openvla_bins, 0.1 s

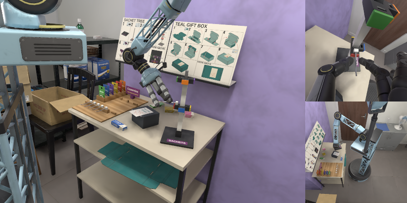R 75 -14 982, 62 78 -8, -26 10 -96, 13, tips 0 -19 176, 30 117 164, 0 17 178, -30 116 164. Base. Camera 552, 7 -93 -37

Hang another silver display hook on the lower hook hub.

121 122 130 127 127 127 23 128 128 128 128 128 128 128 128 128 128 128 128 128 128 128
